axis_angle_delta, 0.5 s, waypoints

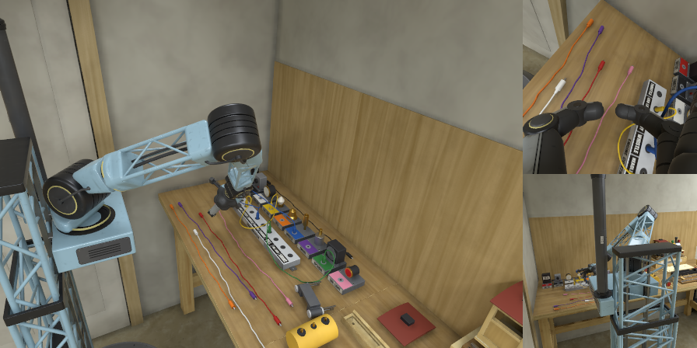R 563 203 128, -1 66 -76, 88 37 30, 16, tips 0 -21 158, 30 125 157, 0 18 160, -30 123 158. Base. Camera 112 -981 973, 42 77 -47, 89 -46 5

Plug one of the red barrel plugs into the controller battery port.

position: -4.3 6.9 -2.8; rotation: 0.47 0.52 -0.71 19.0; gripper: 1.6; thumb: 0.0 0.0 0.0; index: 0.0 -0.1 0.1; middle: 0.0 0.0 0.0; ring: 0.0 0.3 -0.3
base: 0.0 0.0 0.0
